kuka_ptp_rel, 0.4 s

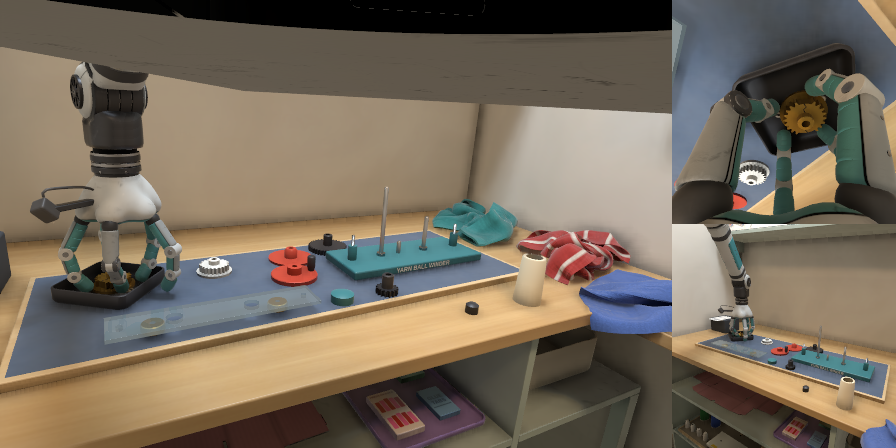R joints -41 71 66 0 43 35, 556 427 35, 0 0 -100, 100 9 0, 48, tips 0 -22 146, 47 -16 147, 30 41 148, -14 19 148, -58 -19 147. Torso joints 861. Camera -28 181 289, 96 -8 -27, -7 -100 5

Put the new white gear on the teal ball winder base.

PTP_REL {A1 0.83, A2 -5.27, A3 3.69, A4 0.03, A5 1.59, A6 -4.86}
GRIP(51.0)
SET_thumb({thumb_x 0.0, thumb_y -0.9, thumb_z -0.1})
SET_middle({middle_x -0.1, middle_y -0.1, middle_z -0.7})
SET_ring({ring_x 0.3, ring_y 1.1, ring_z -0.4})
